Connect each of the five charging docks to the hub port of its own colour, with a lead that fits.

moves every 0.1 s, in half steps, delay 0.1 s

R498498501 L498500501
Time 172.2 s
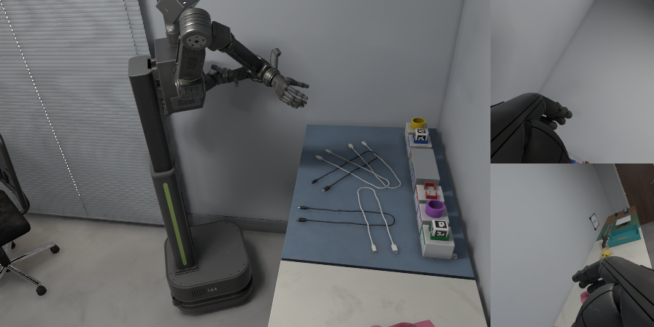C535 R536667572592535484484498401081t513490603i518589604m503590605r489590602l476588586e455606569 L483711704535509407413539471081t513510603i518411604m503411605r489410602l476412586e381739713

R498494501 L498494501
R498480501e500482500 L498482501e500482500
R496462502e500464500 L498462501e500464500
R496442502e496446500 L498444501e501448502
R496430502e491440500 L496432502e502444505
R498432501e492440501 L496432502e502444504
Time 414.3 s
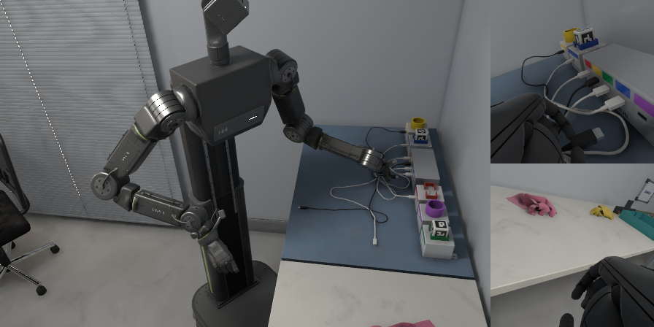C535 R469766479531594515543500410010t514523591i514556592m505537562r492534555l482533550e377705518 L625782594543590492479501402006t515474591i516450592m506462552r491464547l482465543e536722607

L544518492
hold
L510502500
Lt501490496i502510494
Lt501494498i501507496
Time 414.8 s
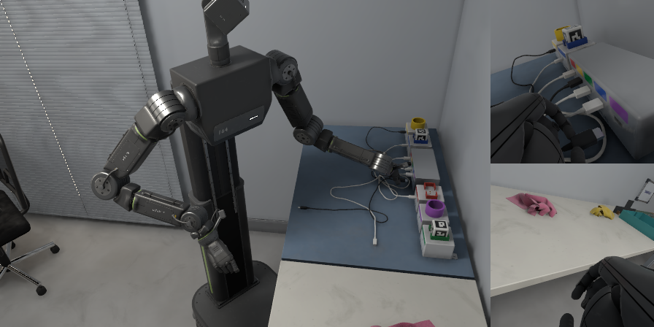C535 R469766479531594515544500410010t514523591i514556592m505537562r492534555l482533550e377705518 L631784593543590492480501402006t515474591i516450592m506462552r491464547l482465543e541722603

hold
hold
hold
hold
hold
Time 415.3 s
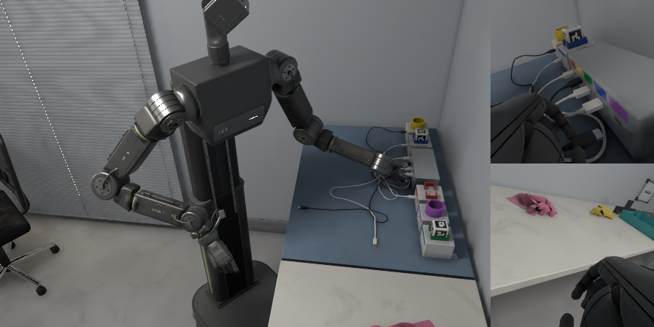C535 R469766479531594515544500410010t514523591i514556592m505537562r492534555l482533550e377705518 L631784593543590492479501402006t516475591i516450592m506462552r491464547l482465543e541722603

hold
L508498502500500496500
L518496500502498494500
L524496500502498492500
L522496498
L514498498
hold
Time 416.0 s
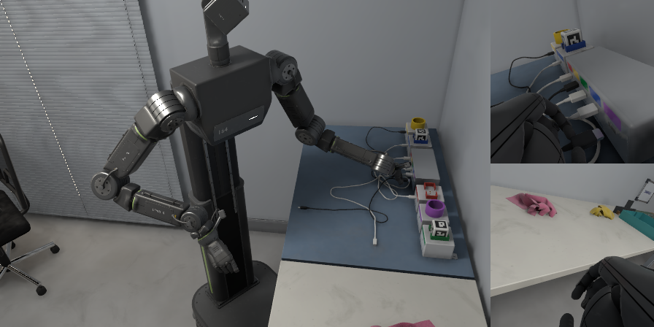C535 R469766479531594515544500410010t514523591i514556592m505537562r492534555l482533550e377705518 L634784593546589493480502402006t516475591i516450592m506462552r491464547l482465543e544721601

L502498500500500498500
hold
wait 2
L502500500498500500500
L506500500496502498500
L508500498
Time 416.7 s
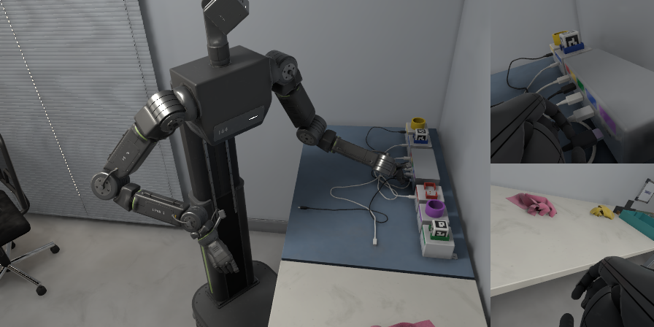C535 R469766479531594515544500410010t514523591i514556592m505537562r492534555l482533550e377705518 L635784593547588493480503402006t516475591i516450592m506462552r491464547l482465543e544721601

L508500498
L506498498
L506498500
L506498500
L506500500
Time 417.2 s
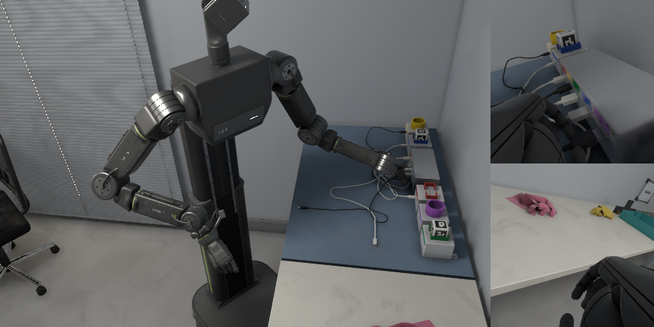C535 R469766479531594515544500410010t514523591i514556592m505537562r492534555l482533550e377705518 L637784592547588491479501402006t516475591i516450592m506462552r491464547l482465543e545721600

hold
L504500500t501493497
Lt501491496i501508495
Lt501490495i501510494
Lt501488495i502511494
Lt502487494i503512493
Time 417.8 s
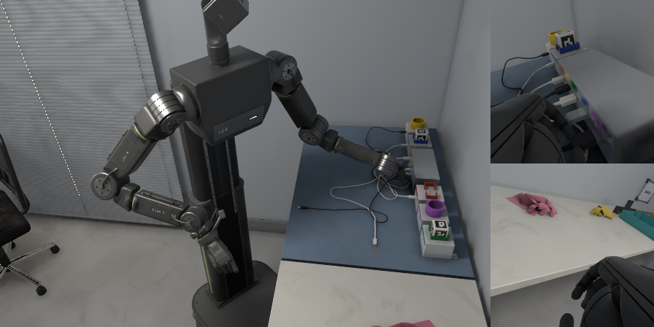C535 R469766479531594515544500410010t514523591i514556592m505537562r492534555l482533550e377705518 L638784592547588491479501402006t515475591i515450592m506462552r491464547l482465543e546720600

Lt502486493i503513492
Lt502487494i503512493
hold
Lt502484492i503515491
Lt502481490i504517489
Li504517488
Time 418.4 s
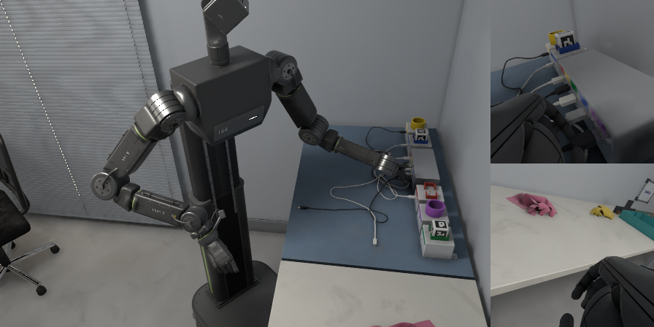C535 R469766479531594515544500410010t514523591i514556592m505537562r492534555l482533550e377705518 L638784592547588491479501402006t515475591i515450592m506462552r491464547l482465543e546720600

L504498500i504518488
L506500500t503480489
L508500500
L508500500
hold
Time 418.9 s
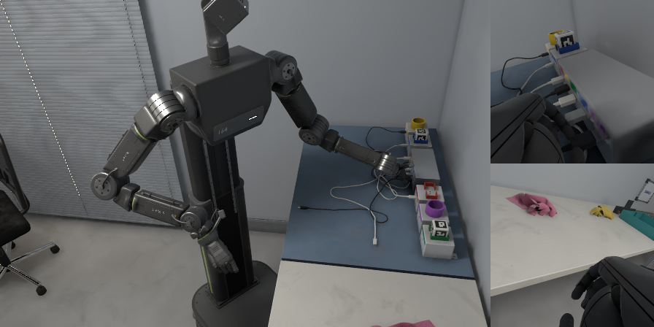C535 R469766479531594515544500410010t514523591i514556592m505537562r492534555l482533550e377705518 L638784592547588491479501402006t515475591i515450592m506462552r491464547l482465543e547720599

hold
L506500500
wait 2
L502500502t503485492i503514491
L498500502t501495498i501505498
Lt500501500i500499500
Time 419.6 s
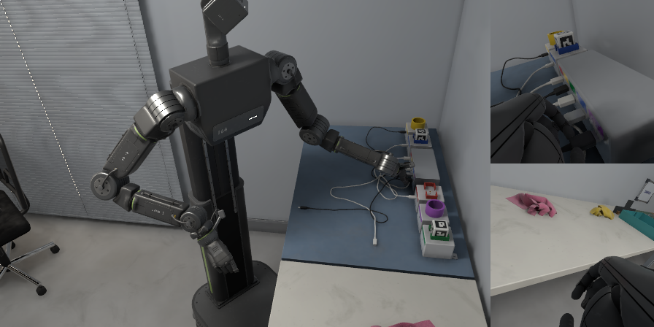C535 R469766479531594515544500410010t514523591i514556592m505537562r492534555l482533550e377705518 L638784592547588491480501402006t515475591i515451592m506462552r491464547l482465543e547720599

L496500502
L492502502500500504500t500502500i500498500
L486504502500500508500t500503500i500497500
L482506502500502508500t499504500i499496500
L482504502500502508500i499495500m500501501r500501501l500501501
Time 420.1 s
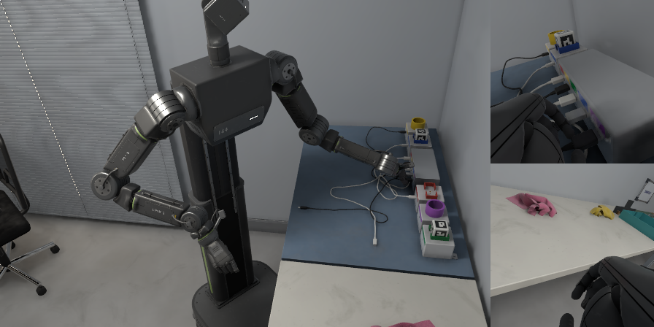C535 R469766479531594515543500410010t514523591i514556592m505537562r492534555l482533550e377705518 L637784592545589491479501402010t515478591i515448592m506462552r491464547l482465543e546720600

Lt500499500m500501505r500502503l500500502
Lm500502506r500501505l500501503
Lm500501506l501502503
Lm499500505r500500502l501501504
Lr500500502l500500503
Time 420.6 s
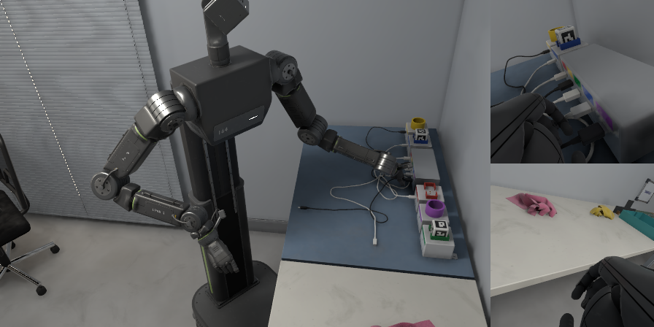C535 R469766479531594515544500410010t514523591i514556592m505537562r492534555l482533550e377705518 L635785592543590491479500402012t515478591i514443592m506464558r492466551l482466546e545721600

hold
Lm500500502r500500502l500500501
hold
Lr500500502
L500498504l500500501
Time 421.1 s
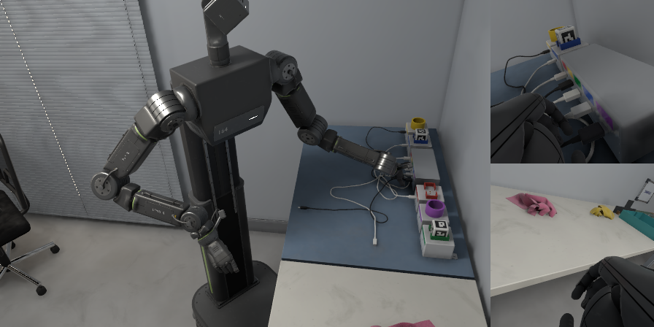C535 R469766479531594515544500410010t514523591i514556592m505537562r492534555l482533550e377705518 L635785592543590491479500402011t515477591i514443592m505464562r492466554l482467549e545721600

Lm500499501
hold
L498498504
Li500501499
hold
hold
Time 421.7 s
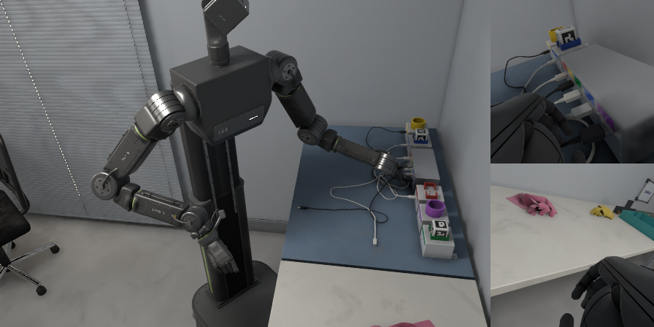C535 R469766479531594515544500410010t514523591i514556592m505537562r492534555l482533550e377705518 L635785593543590491479500402011t515477591i514444592m505463563r492466555l482467550e545721601

Li500501500
L500498500t500495499i501505500m500500499
Lt500495500
Lt500496500i501505500
Lt500498500i500505500
Li500505500
Lt500498500i500505500
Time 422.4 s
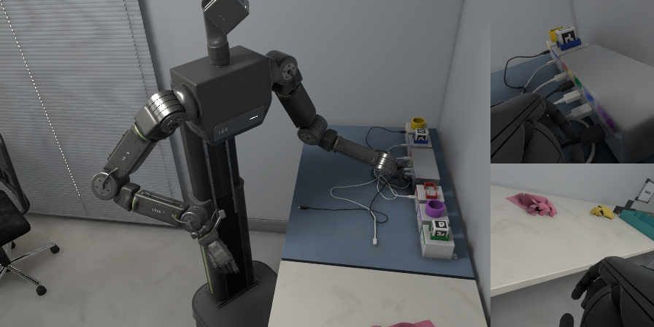C535 R469766479531594515544500410010t514523591i514556592m505537562r492534555l482533550e377705518 L635785593543590491479500402003t515472591i515451592m505463562r492466555l482467550e545721601

Lt500497500i501505500
Lt500496500i501505500
Lt500498500i500500499
Lt501494497i501506496r500500499l501500499
L500500500t501488493i502512492m500500497r500500497l501500498
